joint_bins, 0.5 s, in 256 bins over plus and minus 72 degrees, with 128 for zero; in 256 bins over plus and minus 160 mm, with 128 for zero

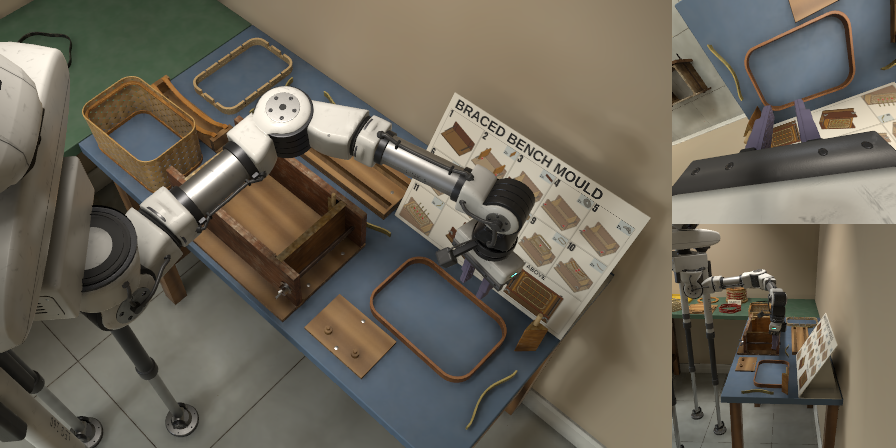R joints -46 100 94 82 -104 -89 113, 812 45 188, -6 -3 -100, -53 85 0, 30. Torso joints 684. Base. Camera 532 -505 1264, 4 54 -84, 100 -8 -1

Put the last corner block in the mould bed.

165 122 133 70 134 127 135 69 128 128 128 128
